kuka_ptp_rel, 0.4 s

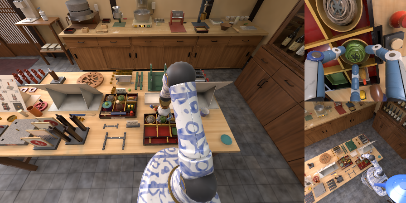R joints -12 45 -6 110 8 25 46, 489 55 50, 0 -1 -100, 70 -72 0, 51, tips 0 -33 145, 29 16 146, -29 17 145. Torso joints 586. Base. Camera 16 149 825, 63 -2 -77, -3 -100 0

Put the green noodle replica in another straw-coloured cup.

PTP_REL {A1 -0.09, A2 -1.33, A3 -0.21, A4 0.52, A5 -0.11, A6 0.80, A7 0.00}
GRIP(61.4)
SET_thumb({thumb_x 0.0, thumb_y -0.4, thumb_z 1.0})
SET_index({index_x 0.6, index_y 1.0, index_z 1.0})
SET_middle({middle_x -0.4, middle_y 0.3, middle_z 1.1})
